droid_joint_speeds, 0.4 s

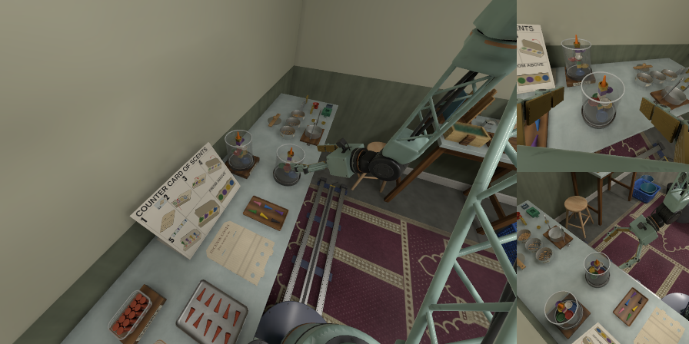R joints -5 38 137 -64 -54 5, 670 299 219, 35 76 -55, 91 -42 0, 176. Torso joints 155. Base. Camera 50 244 781, 59 28 -76, 43 -90 0

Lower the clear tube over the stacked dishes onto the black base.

[0.01, -0.01, 0.01, -0.01, 0.00, 0.00, 0.00, 0.000, 0.000, 0.000, 0.000]
